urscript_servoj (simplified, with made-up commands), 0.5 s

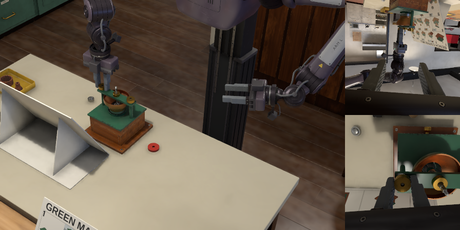R joints 98 33 -111 99 -72 4 143, 474 -137 175, 0 0 -100, -22 97 0, 25. L joints 51 108 -120 125 24 50 44, 280 243 229, 48 -87 -12, 88 48 0, 53. Torso joints 813. Base. Camera 1402 937 1200, -60 -49 -63, -65 76 3
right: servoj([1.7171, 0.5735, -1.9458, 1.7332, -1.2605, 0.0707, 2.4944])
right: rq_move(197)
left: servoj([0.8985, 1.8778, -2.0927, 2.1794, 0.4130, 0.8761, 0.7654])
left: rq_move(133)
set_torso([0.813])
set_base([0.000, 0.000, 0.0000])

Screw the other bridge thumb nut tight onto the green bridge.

right: servoj([1.7152, 0.5796, -1.9418, 1.7366, -1.2579, 0.0676, 2.5070])
right: rq_move(153)
set_base([0.000, 0.000, -0.0003])
